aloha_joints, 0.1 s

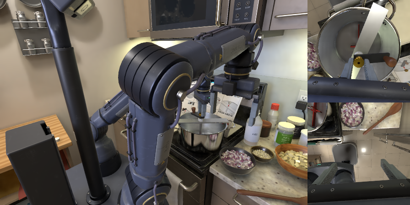R joints 18 -7 22 89 -18 98 1, 331 -299 344, 0 0 -100, 0 -100 0, 110. L joints -50 67 -59 47 32 89 164, 565 -44 185, 0 0 -100, 47 88 0, 26. Torso joints 570. Base. Camera -145 -499 585, 59 71 -37, 75 -65 -5
[-0.876, 1.162, -1.023, 0.820, 0.558, 1.562, 2.869, 0.24, 0.312, -0.122, 0.381, 1.555, -0.306, 1.717, 0.024, 1.00, 0.570, 0.000, 0.000, 0.000]

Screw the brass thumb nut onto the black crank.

[-0.859, 1.139, -0.943, 0.832, 0.489, 1.533, 2.482, 0.00, 0.312, -0.119, 0.382, 1.552, -0.307, 1.718, 0.025, 1.00, 0.569, 0.000, 0.000, 0.000]
